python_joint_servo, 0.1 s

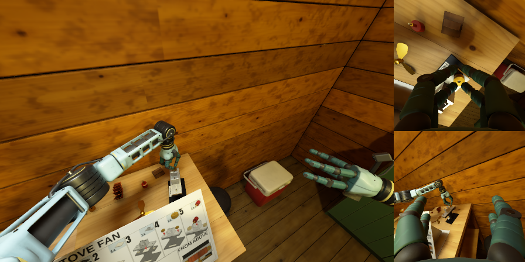R joints -15 35 38 112 -62 73 -131, 438 -328 370, 60 80 -7, 73 -58 -37, 112, tips 19 -66 131, 19 66 131, -19 66 131, -19 -66 131. L joints 61 21 -62 61 -121 90 1, 580 166 139, 1 0 -100, 85 -53 1, 6, tips 19 11 132, 19 -11 131, -19 -11 131, -19 11 131. Torso joints 851. Base. Camera 140 5 713, 78 5 -62, 7 -100 0
right.servo_j([-0.261, 0.608, 0.664, 1.960, -1.077, 1.280, -2.279])
right.gripper.move(0.112)
right.move_thumb(0.019, -0.066, 0.131)
right.move_index(0.019, 0.066, 0.131)
right.move_middle(-0.019, 0.066, 0.131)
right.move_ring(-0.019, -0.066, 0.131)
left.servo_j([1.068, 0.375, -1.083, 1.070, -2.115, 1.570, 0.017])
left.gripper.move(0.006)
left.move_thumb(0.019, 0.011, 0.132)
left.move_index(0.019, -0.011, 0.131)
left.move_middle(-0.019, -0.011, 0.131)
left.move_ring(-0.019, 0.011, 0.131)
torso.move(0.851)
base.move(0.000, 0.000, 0.000)

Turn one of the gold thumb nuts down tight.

right.servo_j([-0.261, 0.608, 0.663, 1.959, -1.078, 1.280, -2.280])
left.servo_j([1.023, 0.384, -1.049, 1.103, -2.154, 1.576, 0.436])
left.move_thumb(0.019, 0.011, 0.131)
